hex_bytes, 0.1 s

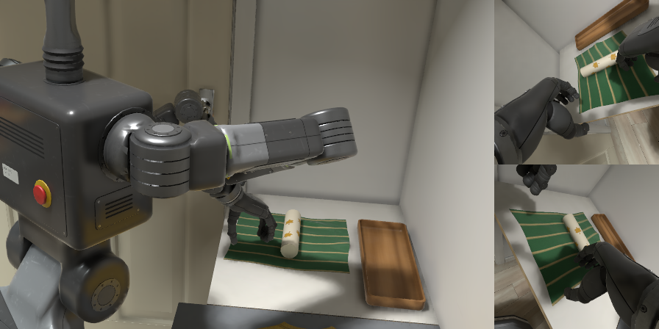R 43 766 1215, 1 100 0, 89 -1 45, 56, tips 15 12 125, 21 83 125, 4 82 125, -13 83 122, -28 84 109. L -12 699 1371, -1 100 0, -99 -1 -15, 55, tips 15 -12 124, 21 -82 126, 4 -82 125, -12 -83 122, -28 -85 109. Base. Camera 818, 2 43 90, 100 -5 0

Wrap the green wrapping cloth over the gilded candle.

80080080080080080069D8008008008008008008008008008008008008008008007F47268378008008006B1800800800800800800800800800800800800800800800800800800
